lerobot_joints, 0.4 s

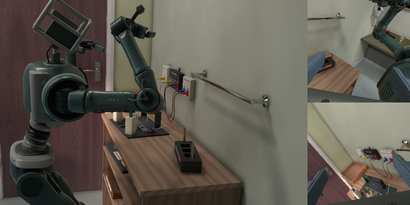R joints 92 34 -23 122 -103 77 54, 372 -67 606, 61 79 -7, 74 -60 -31, 110. L joints 36 57 46 138 -47 82 16, 220 218 486, 40 -90 -17, -91 -42 5, 110. Torso joints 380. Base. Camera -103 -1583 689, 33 91 -24, 94 -33 5
{"right_j1.pos": 91.5, "right_j2.pos": 34.0, "right_j3.pos": -23.1, "right_j4.pos": 122.5, "right_j5.pos": -103.2, "right_j6.pos": 76.9, "right_j7.pos": 54.4, "right_grip.pos": 100, "left_j1.pos": 35.6, "left_j2.pos": 57.1, "left_j3.pos": 45.6, "left_j4.pos": 137.8, "left_j5.pos": -47.0, "left_j6.pos": 82.4, "left_j7.pos": 15.8, "left_grip.pos": 100, "t1.pos": 379.6, "forward.pos": 0.0, "left.pos": 0.0, "turn_left.pos": 0.0}

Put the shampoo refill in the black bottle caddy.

{"right_j1.pos": 92.0, "right_j2.pos": 33.8, "right_j3.pos": -23.3, "right_j4.pos": 122.6, "right_j5.pos": -103.4, "right_j6.pos": 77.1, "right_j7.pos": 54.8, "right_grip.pos": 100, "left_j1.pos": 35.6, "left_j2.pos": 56.9, "left_j3.pos": 46.3, "left_j4.pos": 137.7, "left_j5.pos": -46.7, "left_j6.pos": 82.8, "left_j7.pos": 16.0, "left_grip.pos": 100, "t1.pos": 379.6, "forward.pos": 36.4, "left.pos": -20.2, "turn_left.pos": -3.5}
